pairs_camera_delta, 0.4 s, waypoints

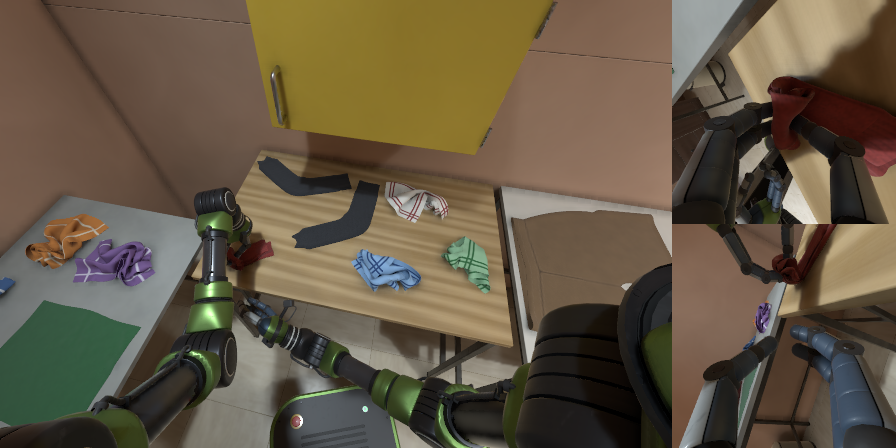R -251 227 808, -79 -40 46, 38 26 89, 14, tips 0 -16 146, 12 15 147, -12 16 146. L -317 103 875, -33 76 57, 66 -25 71, 8, tips 0 12 143, 12 -13 145, -12 -13 145. Base. Head -9 54. Camera 1595, 0 -58 -82

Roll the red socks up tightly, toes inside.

R: position x=+0 y=+0 z=+0 grip=+1 thumb thumb_x=+0 thumb_y=+0 thumb_z=+0 index index_x=+0 index_y=+0 index_z=+0 middle middle_x=+0 middle_y=+0 middle_z=+0 | L: position x=+4 y=-4 z=+3 rotation rx=-10.2 ry=-7.3 rz=+10.3 grip=-8 thumb thumb_x=+0 thumb_y=-3 thumb_z=+0 index index_x=+0 index_y=+2 index_z=+0 middle middle_x=+0 middle_y=+2 middle_z=+0 | base forward=+0 left=+0 turn_left=+0.0 | head pan=+0.0 tilt=-0.1
